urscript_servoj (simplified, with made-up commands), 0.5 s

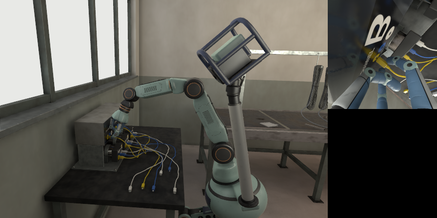R joints 7 8 84 20 53 165, 595 -3 177, 40 21 -89, -92 6 -39, 29, tips 0 28 102, 17 9 147, -18 9 147. Torso joints 45. Base. Camera 253 1047 599, 5 -97 -24, -100 -6 3
servoj([0.1256, 0.1375, 1.4689, 0.3570, 0.9310, 2.8821])
rq_move(203)
set_thumb([0.000, 0.028, 0.102])
set_index([0.017, 0.009, 0.147])
set_middle([-0.018, 0.009, 0.147])
set_torso([0.045])
set_base([0.000, 0.000, 0.0000])

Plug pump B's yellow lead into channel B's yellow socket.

servoj([0.1284, 0.0796, 1.5829, 0.4033, 0.8081, 2.8308])
rq_move(204)
set_thumb([0.000, 0.028, 0.103])
set_middle([-0.016, 0.010, 0.146])
set_base([0.000, 0.000, 0.0001])
